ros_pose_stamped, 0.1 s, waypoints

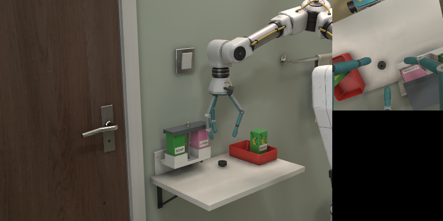R 511 35 936, 1 0 -100, 75 67 1, 82, tips 0 -48 199, 41 24 199, -41 23 199. Camera -567 992 1351, 81 -55 -22, -57 -82 -3
pose: {position: {x: 0.5115, y: 0.0346, z: 0.9364}, orientation: {x: 0.409, y: 0.913, z: 0.003, w: 0.004}}
gripper: {position: 0.0820}
thumb: {thumb_x: 0.0000, thumb_y: -0.0476, thumb_z: 0.1993}
index: {index_x: 0.0409, index_y: 0.0237, index_z: 0.1992}
middle: {middle_x: -0.0410, middle_y: 0.0234, middle_z: 0.1990}

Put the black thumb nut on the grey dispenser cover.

pose: {position: {x: 0.5288, y: 0.0087, z: 0.8809}, orientation: {x: 0.286, y: 0.958, z: 0.002, w: 0.000}}
gripper: {position: 0.0823}
thumb: {thumb_x: 0.0000, thumb_y: -0.0479, thumb_z: 0.1993}
index: {index_x: 0.0416, index_y: 0.0241, index_z: 0.1992}
middle: {middle_x: -0.0414, middle_y: 0.0235, middle_z: 0.1990}
